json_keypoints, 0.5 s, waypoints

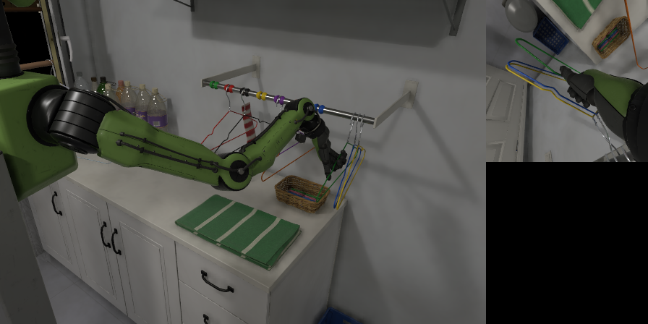R 580 -636 1249, 6 -96 -28, 48 27 -83, 0, tips 64 96 80, 23 57 86, 5 59 91, -12 54 86. Base. Camera -416 -718 1733, 82 35 -46, 40 -92 2
{"arm": {"points": [573.6, -521.1, 1281.8, 575.5, -638.9, 1256.9, 585.2, -633.5, 1240.2], "thumb": [64.1, 95.7, 79.7], "index": [22.6, 57.5, 85.9], "middle": [5.0, 58.6, 90.6], "ring": [-12.1, 54.2, 85.7]}, "base": [0.0, 0.0, 0.000]}

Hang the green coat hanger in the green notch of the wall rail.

{"arm": {"points": [579.4, -526.4, 1279.4, 579.6, -643.2, 1250.1, 588.9, -637.3, 1233.4], "thumb": [64.4, 95.6, 79.6], "index": [22.5, 50.4, 71.5], "middle": [5.0, 50.5, 74.4], "ring": [-12.1, 47.3, 70.2]}}
